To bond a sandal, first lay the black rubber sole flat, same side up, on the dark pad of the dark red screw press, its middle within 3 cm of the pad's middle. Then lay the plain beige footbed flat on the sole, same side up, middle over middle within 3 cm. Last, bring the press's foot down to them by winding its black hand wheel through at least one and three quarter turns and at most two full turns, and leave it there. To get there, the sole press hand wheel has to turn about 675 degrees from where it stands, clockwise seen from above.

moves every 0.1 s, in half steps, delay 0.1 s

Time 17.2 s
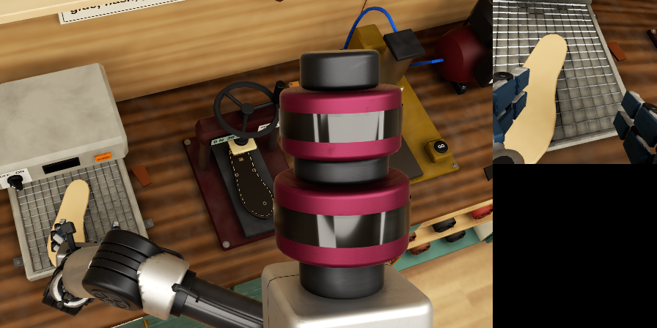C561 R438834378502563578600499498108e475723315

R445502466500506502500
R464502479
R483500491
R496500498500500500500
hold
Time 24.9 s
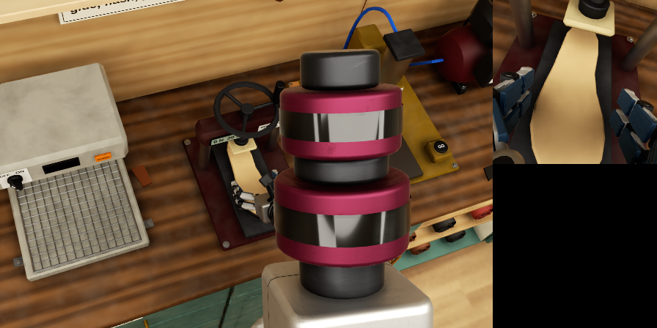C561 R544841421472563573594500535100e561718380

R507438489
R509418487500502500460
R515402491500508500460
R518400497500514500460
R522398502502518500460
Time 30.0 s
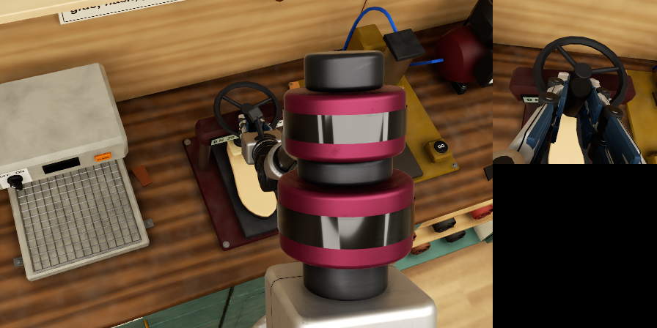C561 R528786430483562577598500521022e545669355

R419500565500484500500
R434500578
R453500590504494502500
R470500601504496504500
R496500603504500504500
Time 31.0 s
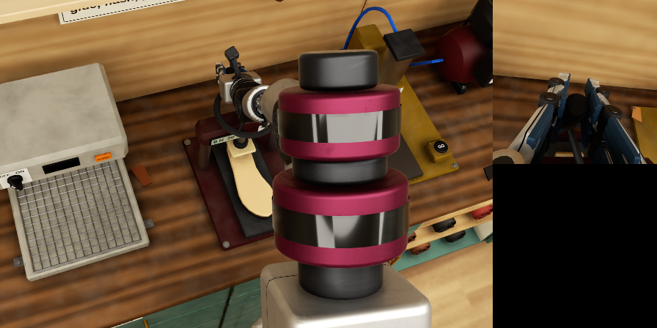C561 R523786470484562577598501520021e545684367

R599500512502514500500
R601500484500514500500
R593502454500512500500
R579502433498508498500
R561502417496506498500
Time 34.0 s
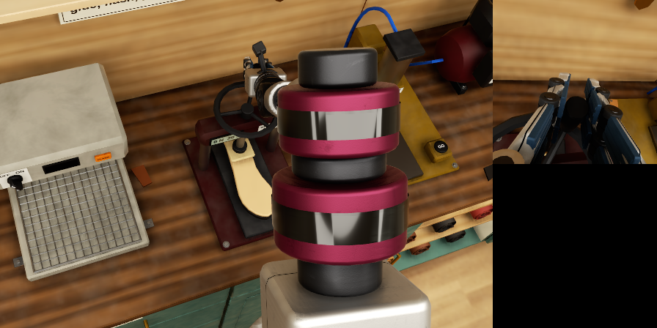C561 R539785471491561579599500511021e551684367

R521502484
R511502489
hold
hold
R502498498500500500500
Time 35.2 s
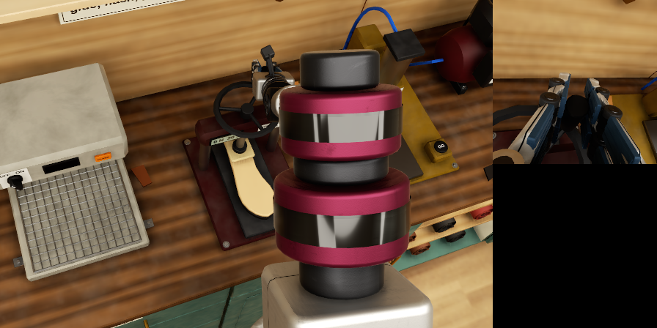C561 R541785470492561579600500510020e552683367

R500500500500500500526
hold
hold
hold
hold
hold
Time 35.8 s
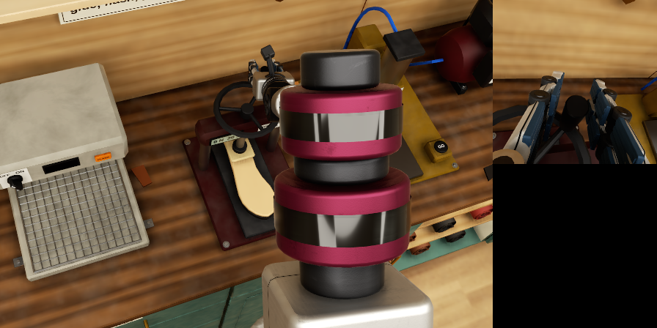C561 R541785470492561579600500510047e552683367

R500500498500500500540
R503494486498498500540
R505482467498498498540
R510466445500500498539
R510450427500500500500
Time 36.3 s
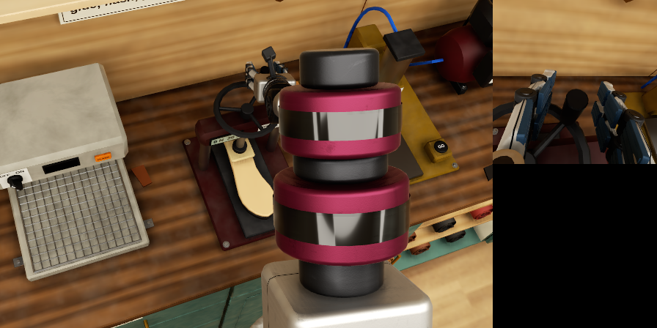C561 R542783465492561578599500511063e553677363

R509440415
R510434407
R510436407
R509436411
R508446425
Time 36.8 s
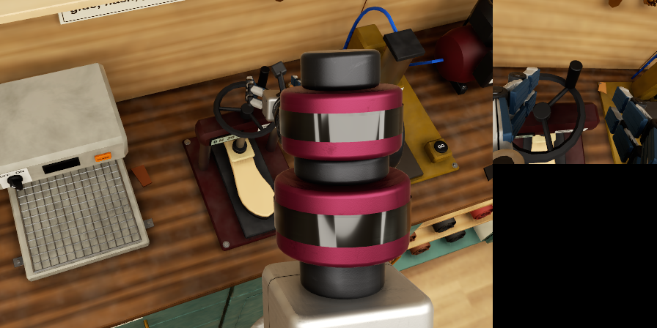C561 R545767442491561579599500511090e555657344

R505460443
R503478468
R501492488
hold
hold
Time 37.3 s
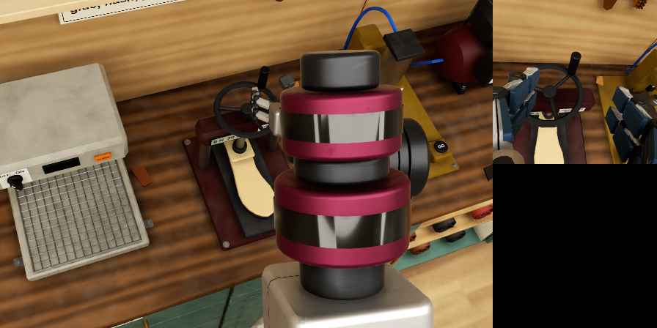C561 R546759432491561579599500511090e556652336

hold
hold
hold
hold
hold
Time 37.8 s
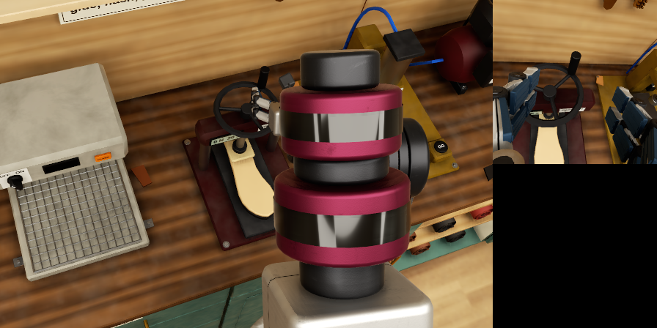C561 R546760432491561578599500511090e556652336

hold
hold
hold
hold
hold
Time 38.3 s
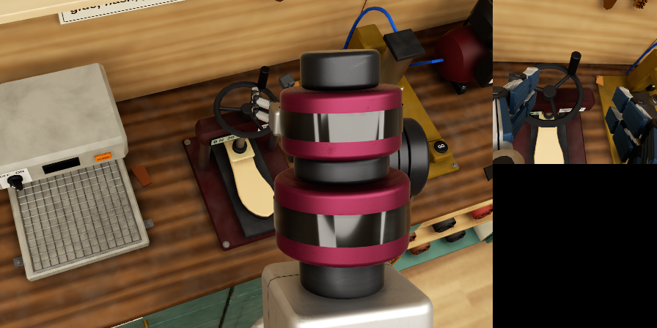C561 R546760432491561578599500511090e556652336

done
